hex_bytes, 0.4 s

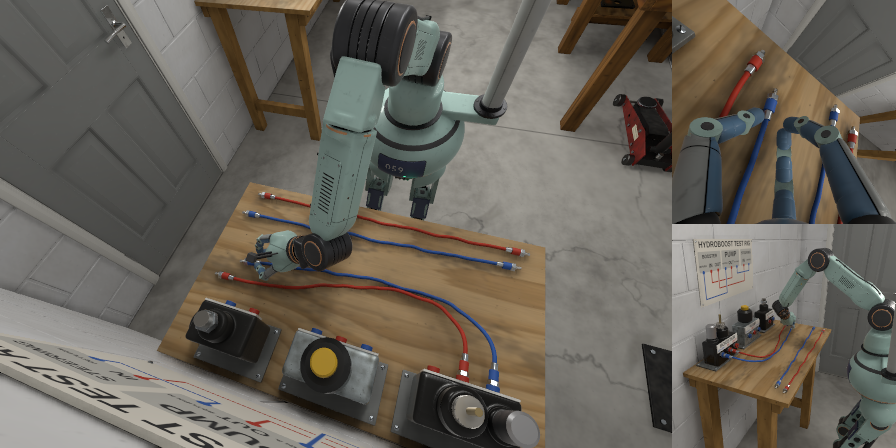R -242 697 328, -72 64 28, 25 -13 96, 18, tips 0 -34 146, 7 4 147, -8 4 147. Base. Camera 1631, -7 86 50, 100 8 0

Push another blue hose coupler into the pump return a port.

8057F48A58148037F0E06800800800800800800800800800800800800
